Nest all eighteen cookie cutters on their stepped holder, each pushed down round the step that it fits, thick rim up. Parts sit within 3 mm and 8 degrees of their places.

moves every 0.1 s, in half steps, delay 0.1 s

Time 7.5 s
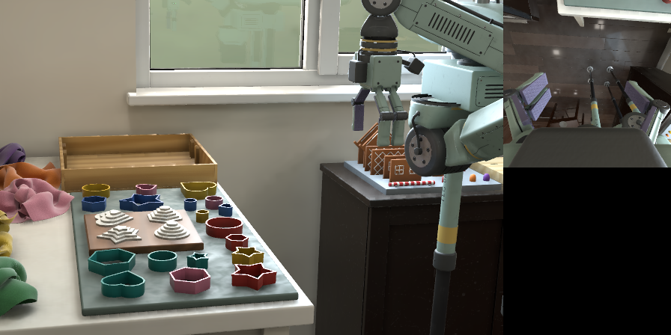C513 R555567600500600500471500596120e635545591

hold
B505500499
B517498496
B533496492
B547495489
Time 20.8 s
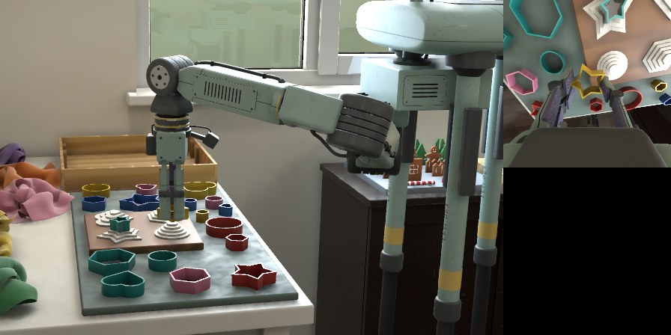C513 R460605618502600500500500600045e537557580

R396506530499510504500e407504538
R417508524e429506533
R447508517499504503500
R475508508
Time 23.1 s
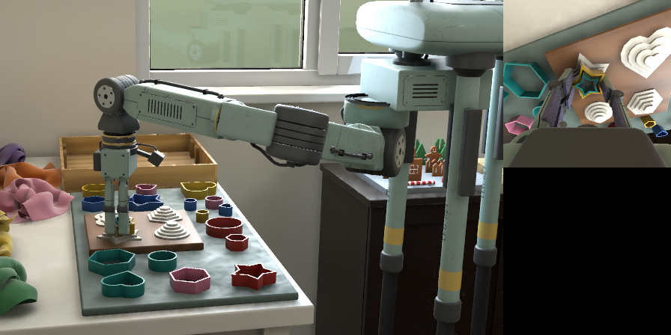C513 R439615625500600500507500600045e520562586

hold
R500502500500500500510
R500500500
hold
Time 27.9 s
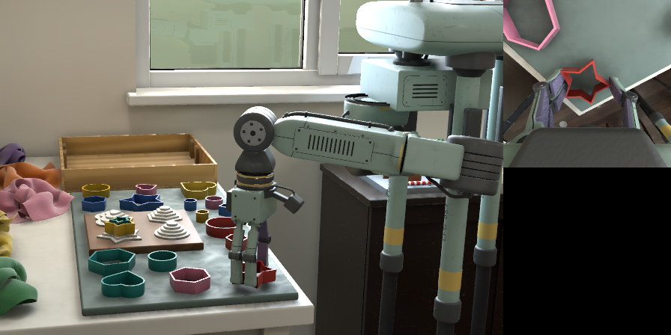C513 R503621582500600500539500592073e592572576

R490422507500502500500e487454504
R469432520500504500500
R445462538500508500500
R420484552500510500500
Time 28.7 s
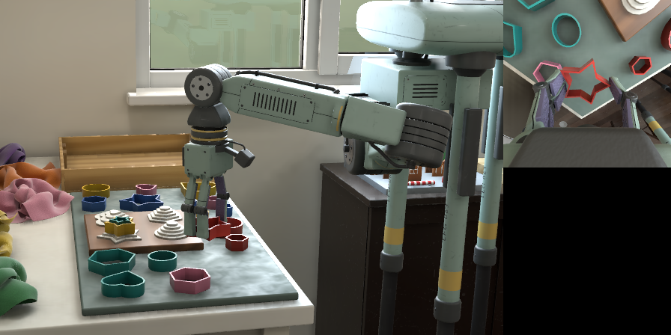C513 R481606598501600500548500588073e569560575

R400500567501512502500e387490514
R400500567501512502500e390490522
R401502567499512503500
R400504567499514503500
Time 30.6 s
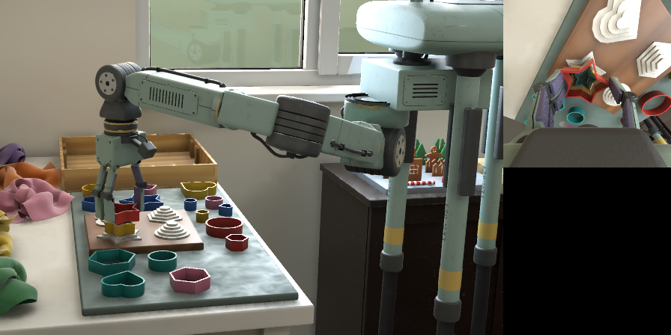C513 R440610626500600500564500577073e521560587

R500530500
R500528500
R500520500
R500514500
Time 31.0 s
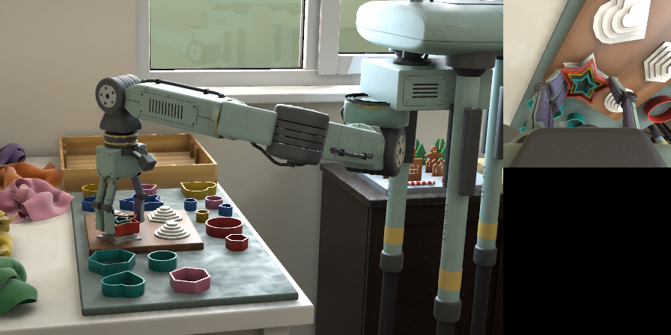C513 R440616626500600500564499577073e520563586

R500510500
R500510500e502498499
hold
hold
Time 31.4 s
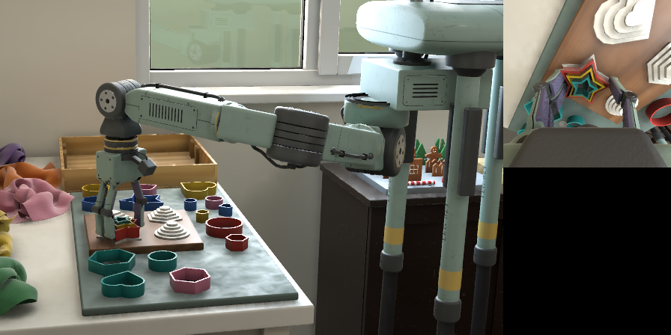C513 R440617626500600500564500577073e520564586

hold
R500502500500500500510
hold
R500500500
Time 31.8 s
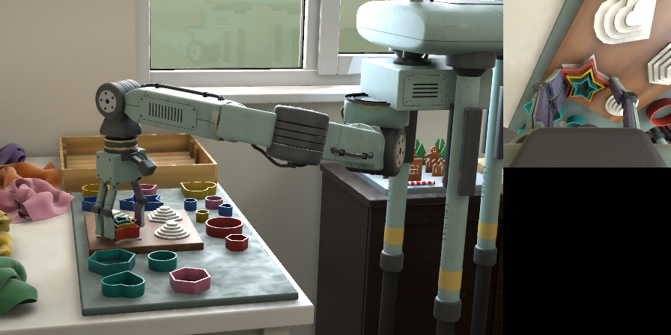C513 R440618626501600500564500577077e520563586

hold
hold
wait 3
R500482500
R500464500
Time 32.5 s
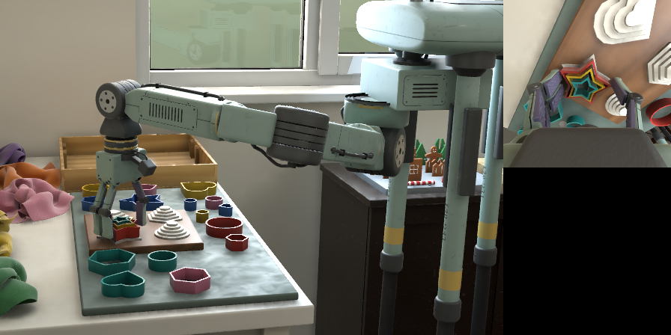C513 R440618626500600500564500577083e521563586

R501452502
R500454506
R501472523e493480511
R502488546500500500520e486484515
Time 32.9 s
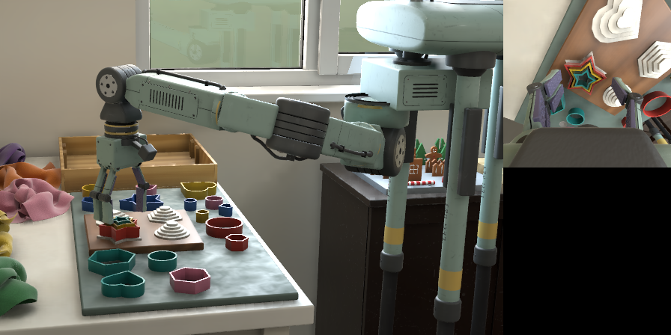C513 R440609626500600500564500577083e520560587

R502500575e475490520
R503502596e464494526
R503500608e456488535
R503500610e454488540
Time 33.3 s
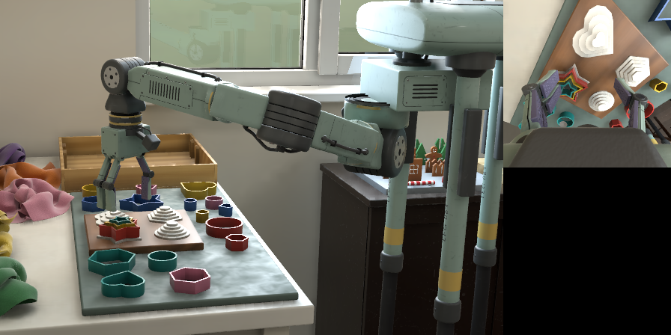C513 R441608640500600500564500577095e516558591

R505500610e454490542
R504504608e453494544
R504514608e452498547
R504526608e449504552
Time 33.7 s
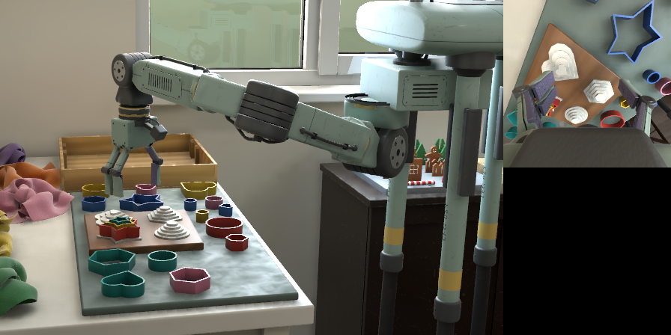C513 R442608662500600500564500577103e506555600

R504536599500502500500e452510548
R503542591e456514547
R503534562
R500520534
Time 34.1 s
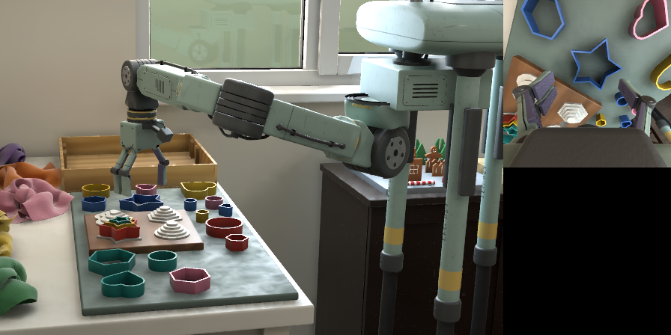C513 R443615683500600499565500576103e496557611

R500506513
hold
R500500500
hold
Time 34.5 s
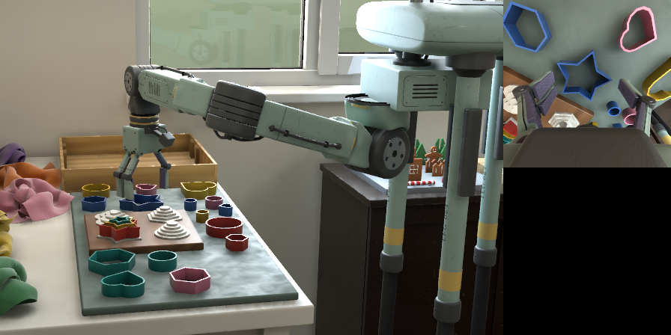C513 R443617688500600500565500576103e494558613

hold
R500512500
R500526500
R500530500
R500524500500502500482
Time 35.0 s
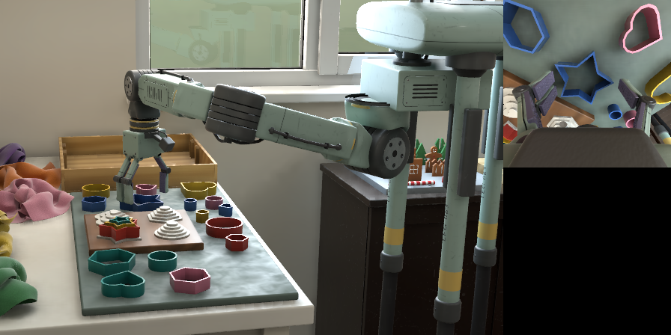C513 R443621688500600500565500576103e493560613

R502516499
R500510500
R500504500
hold
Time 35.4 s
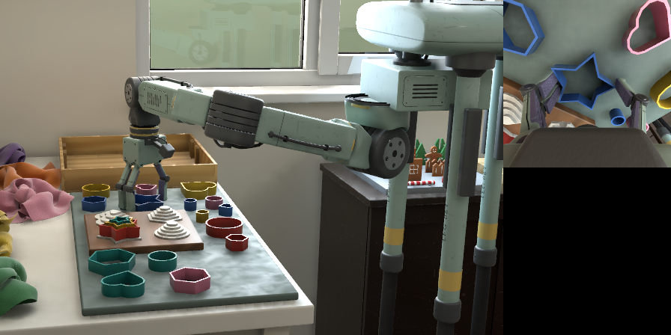C513 R443624688500600500566500576091e493561613

hold
hold
R500500500500500500494
hold
hold
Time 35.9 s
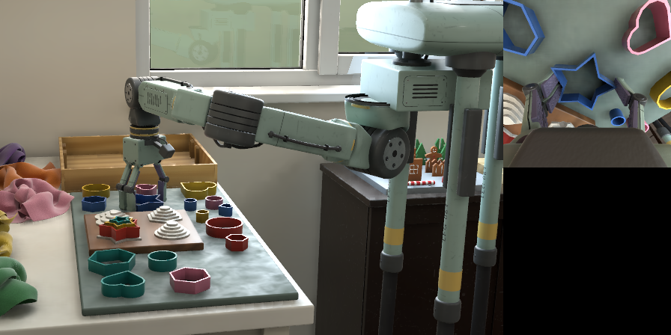C513 R443624688500600500566500576090e493561613

R500482500e504486501
R499462498e507476502
R500434492e511468501
R499422484e517466495
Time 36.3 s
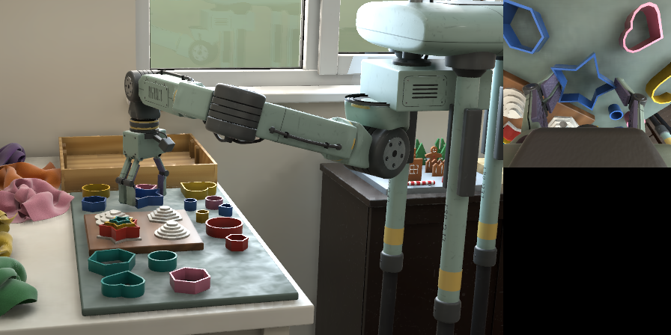C513 R443619687500600500566500576090e494559613

R499436458500498500500e525474480
R497462432e534488462
R497484411e541500451
R497496403e545506448
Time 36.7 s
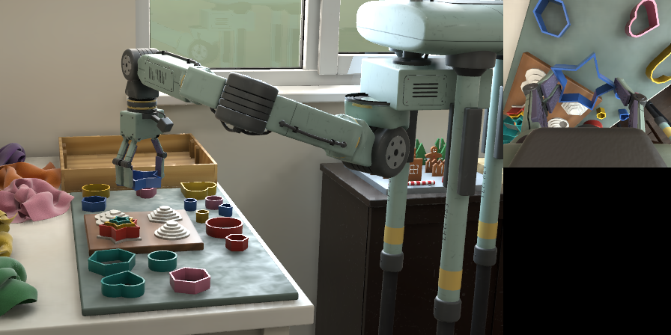C513 R443607677500600500565500576090e499554609

R498500400e545508450
R495500399e544508453
R496500401e543508457
R496500401e542508462
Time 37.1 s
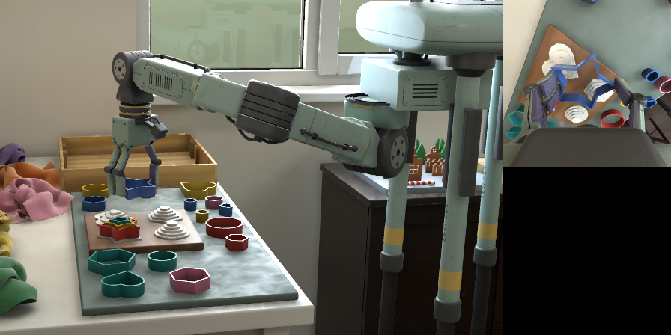C513 R442607657500600500565500576090e508555598

R497504403e542508466
R497506403500498500500
R498508406
R498506419
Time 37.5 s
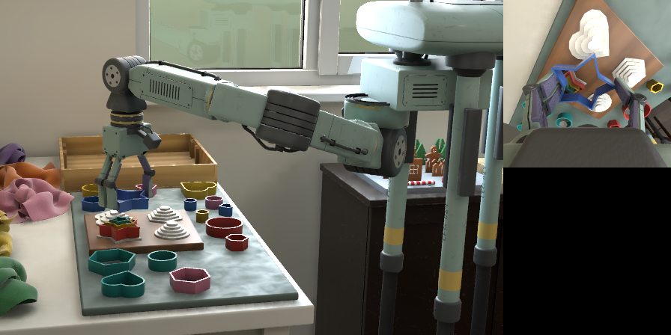C513 R441608637500600501564499576090e516558591

R497506444
R499504469e511498494
R500502487
hold
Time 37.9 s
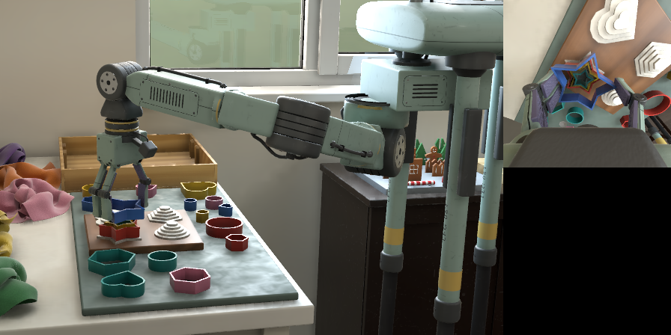C513 R440609627500600500564500577090e521560587

hold
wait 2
R498508501
R499518503
R501528502
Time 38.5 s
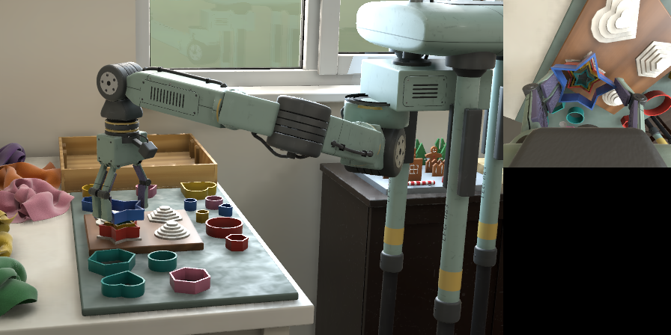C513 R440611627500600500564500577090e521560587

R500532500
R500534500
R500532500
R500522500
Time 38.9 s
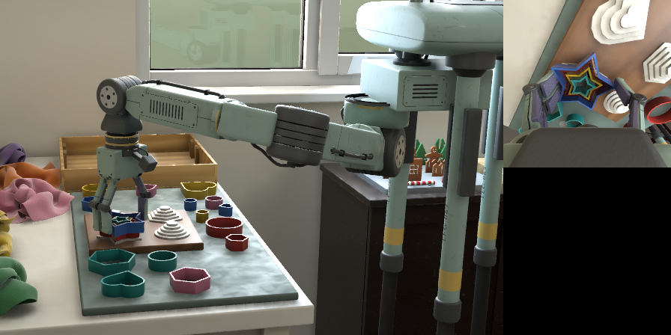C513 R440616627500600500564500576090e521563586

R500516500
R500512500e500498500
R500510500
R500506500
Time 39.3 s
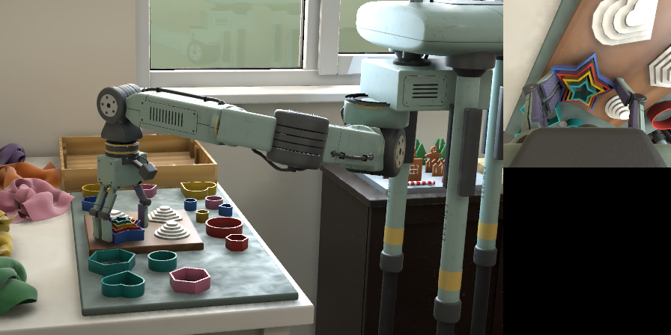C513 R440620627500600500564500576090e521565586

hold
hold
R500502500500498500510
R500500500
hold
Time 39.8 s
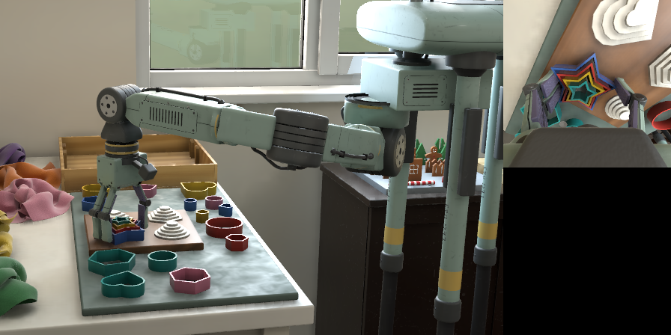C513 R440620627500600500564500577090e520564586

hold
hold
hold
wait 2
R500482500
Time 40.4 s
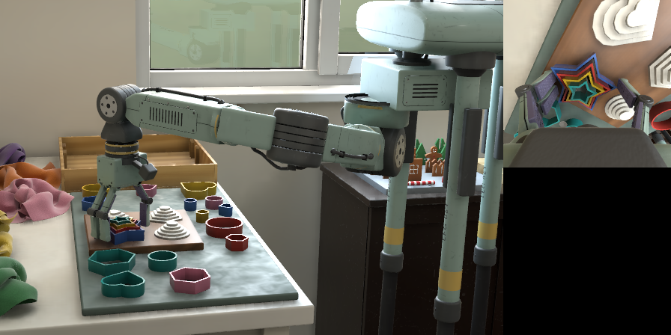C513 R440620627500600500564500577100e520564586

R500462500
R500442500
R501434504e501466510
R506452513
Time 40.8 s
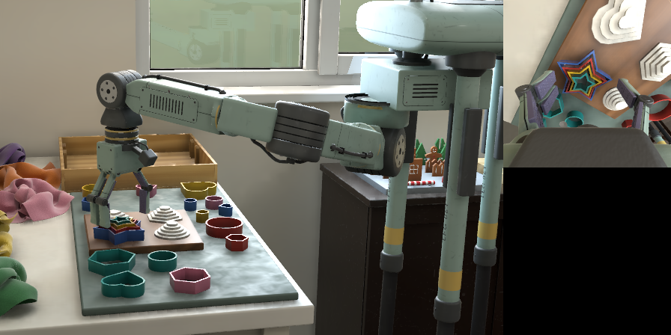C513 R440610627500600500564500577100e521560587

R513476529500498500460
R526498557500494500460
R536500581500492500460e496486508
R545500595500490500500e492480513
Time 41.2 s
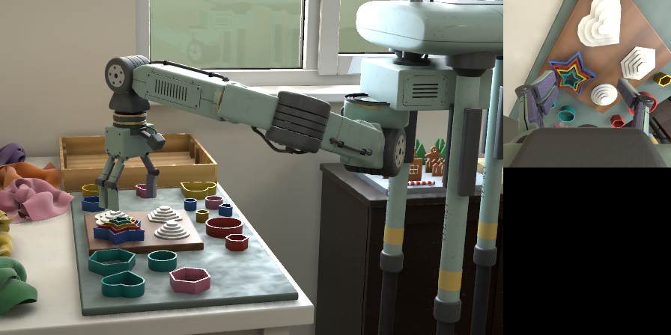C513 R445607637500600499561501579100e520557588

R546498601502490499500e486480517
R546500601502490499500e483484518
R547500603502488499460e476480524
R547502605501488497460e464498526
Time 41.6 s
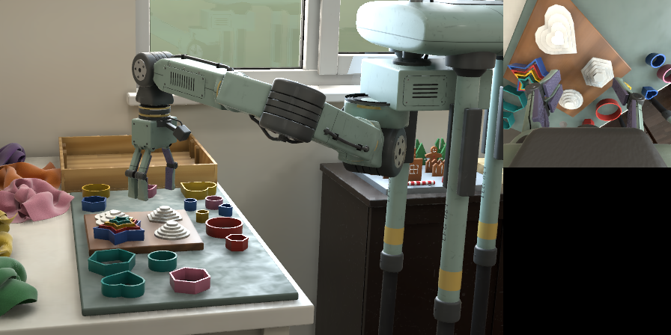C513 R454607655499600499556501583082e518554591

R546504601501490497462e454516527
R544514601502490499500
R543524598502490499500
R538536580502492499500
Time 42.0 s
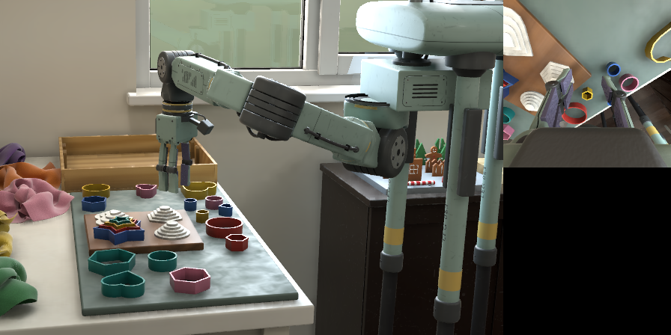C513 R465609679500600500548501588041e508554599

R526540557502494499500
R515534533
R505518515
R501506502
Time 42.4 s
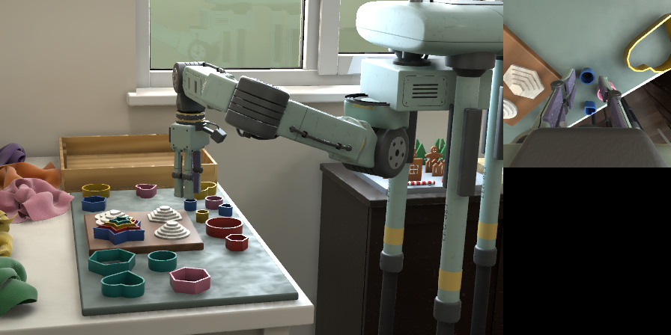C513 R468615686500600500546500589040e503555603

hold
R500500500500500500500
R500500500e503492501
hold
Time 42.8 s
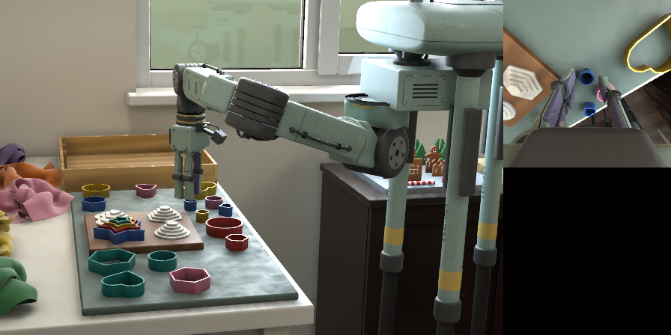C513 R468616687500600500546500589040e503555603

hold
R499512498
R499524498
R500528500
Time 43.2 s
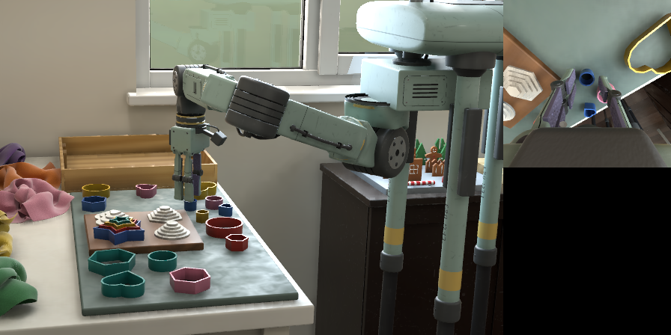C513 R468618686500600500546500589040e503555603

R500524500500502500482
R500516500
R500510500500500500500
hold
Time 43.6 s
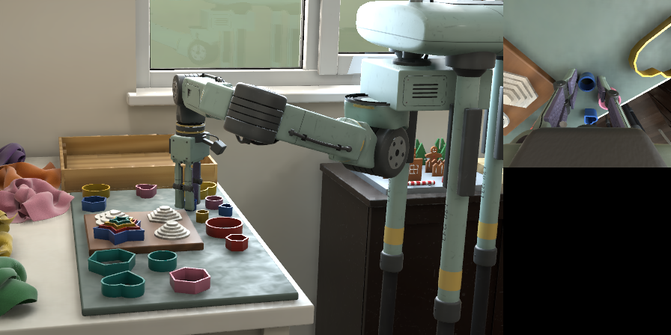C513 R468622686500600500546500589030e503557603

hold
hold
R500500500500500500494
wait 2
R500482500
R500462500
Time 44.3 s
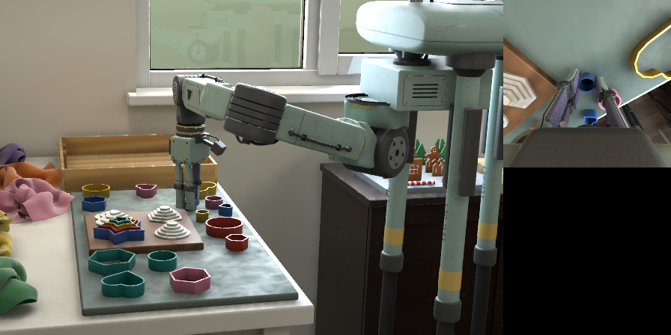C513 R468622686500600500546500589027e503557603

R501440496e513472500
R500432487e513482496
R497450465e523500478
R495478437500502500500e534514462
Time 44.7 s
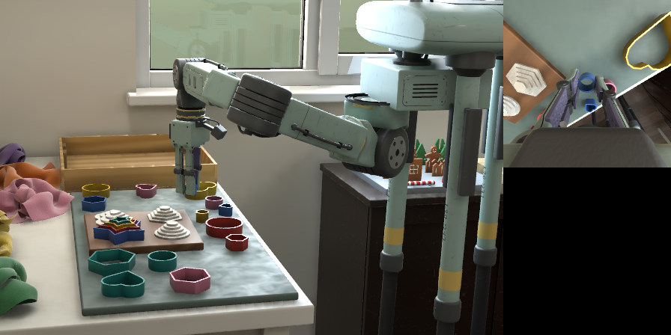C513 R468611685500600500546500589027e505553602

R493496410500504500500e552520446
R492500395e563522440
R492500387499504498500e567520446
R491502385
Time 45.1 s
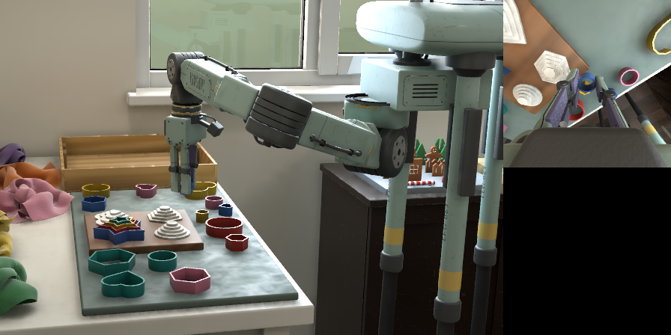C513 R467608669500600501548500588027e514557592

R491504385498504501500
R490506388498504501500
R492506395498504501500e556518470
R493508406e549514476
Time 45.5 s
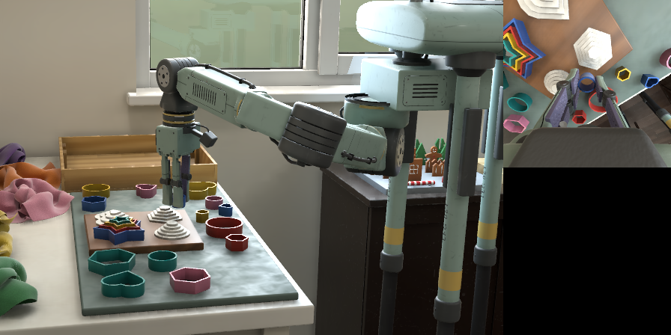C513 R465609645500600501550499586027e528563582

R494506435498502501500e531508486
R497504463
R498502488
hold
